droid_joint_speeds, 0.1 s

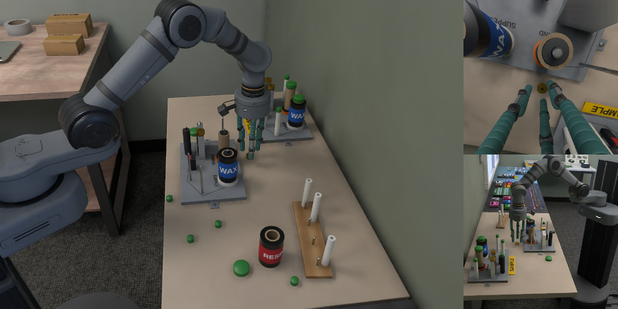R joints 14 -5 46 85 -15 57 -45, 639 -104 39, 0 0 -100, -37 93 0, 39. Torso joints 711. Base. Camera 11 -723 718, 52 58 -62, 75 -66 0

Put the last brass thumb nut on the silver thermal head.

[0.00, -0.01, 0.14, 0.00, 0.05, -0.17, -0.02, 0.76, 0.000, 0.000, 0.000, 0.00]
